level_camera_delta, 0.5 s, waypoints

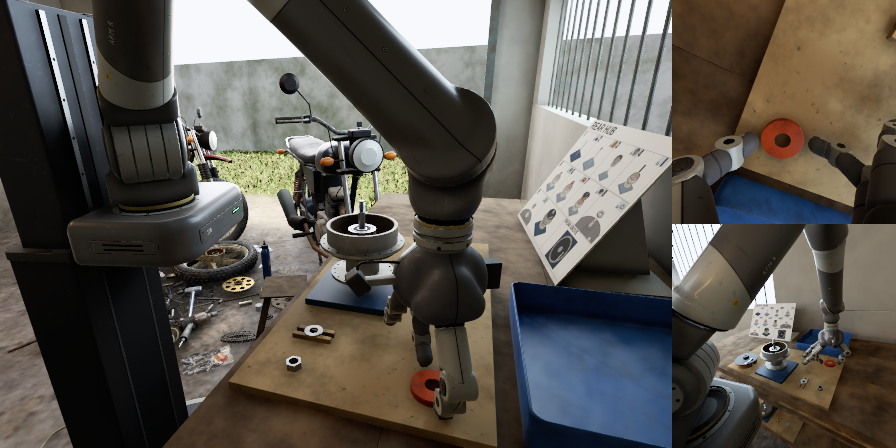R 106 332 380, 0 100 0, -5 0 100, 60, tips 0 -43 168, 30 121 161, 0 40 169, -30 124 157. Camera 361, -1 33 94, 100 3 0

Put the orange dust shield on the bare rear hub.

R500508501500500500486t500506491i500504496m500491491r500500500
